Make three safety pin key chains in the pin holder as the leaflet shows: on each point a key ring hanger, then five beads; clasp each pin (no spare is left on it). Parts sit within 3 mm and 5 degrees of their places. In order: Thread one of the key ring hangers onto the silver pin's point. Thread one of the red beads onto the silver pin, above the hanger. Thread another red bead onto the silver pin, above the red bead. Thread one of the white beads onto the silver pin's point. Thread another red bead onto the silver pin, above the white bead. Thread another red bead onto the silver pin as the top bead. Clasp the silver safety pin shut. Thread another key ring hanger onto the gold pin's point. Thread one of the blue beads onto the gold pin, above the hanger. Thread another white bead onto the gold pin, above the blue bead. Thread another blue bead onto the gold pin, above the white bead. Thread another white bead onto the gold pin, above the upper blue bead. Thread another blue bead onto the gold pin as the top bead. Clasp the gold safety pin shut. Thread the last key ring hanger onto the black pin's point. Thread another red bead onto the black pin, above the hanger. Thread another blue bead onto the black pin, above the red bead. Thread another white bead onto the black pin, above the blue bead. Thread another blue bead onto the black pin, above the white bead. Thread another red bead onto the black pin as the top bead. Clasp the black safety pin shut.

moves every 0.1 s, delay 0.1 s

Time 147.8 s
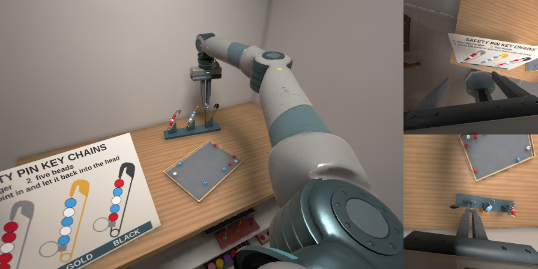C537 R505608454500600500404500473009e548544381 L399559288500600500567500574128e364504211 E452537

R500543498
R500544498
R500541498
R500530498
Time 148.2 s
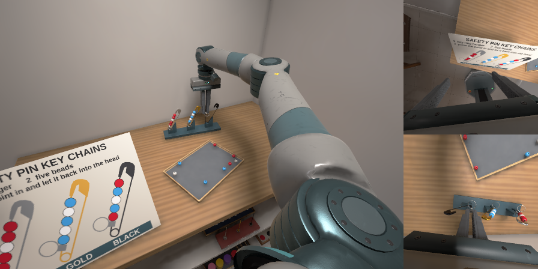C537 R505621454500600499404500473009e549549381 L399559288500600500567500574128e365504211 E452537

R500519498
R500509498
hold
hold
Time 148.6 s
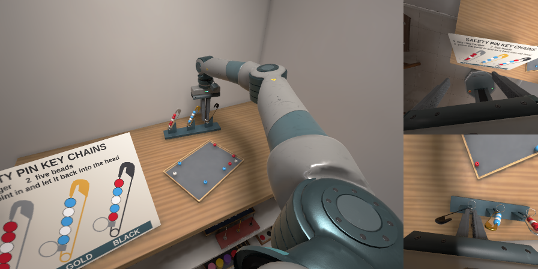C537 R505629454500600500404500473009e549552381 L399559288500600500567500574128e365504211 E452537

hold
hold
R501498499500507500500
R501498499500514500500
R501498499500514500500
